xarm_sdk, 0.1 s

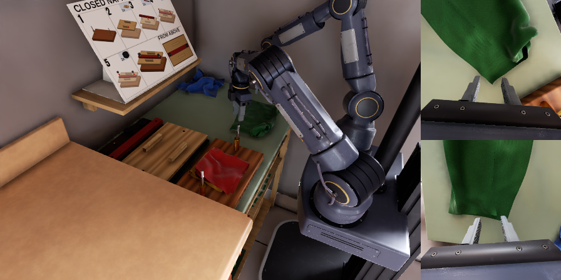R 461 -347 73, 6 -4 -100, 96 29 5, 39. L 484 -115 71, 0 0 -100, -72 69 0, 42. Base. Camera 161 797 680, 35 -71 -61, -89 -45 1
right.set_servo_cartesian([460.6, -346.8, 73.3, 177.2, 3.2, 106.5])
right.set_gripper_position(302)
left.set_servo_cartesian([483.8, -114.6, 71.4, -179.8, -0.2, -133.5])
left.set_gripper_position(325)
base.move(0.0, 0.0, 0.0)

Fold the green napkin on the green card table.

right.set_servo_cartesian([474.2, -351.3, 65.2, 177.9, 3.3, 116.6])
left.set_servo_cartesian([485.6, -111.6, 64.5, -179.9, -0.2, -133.0])
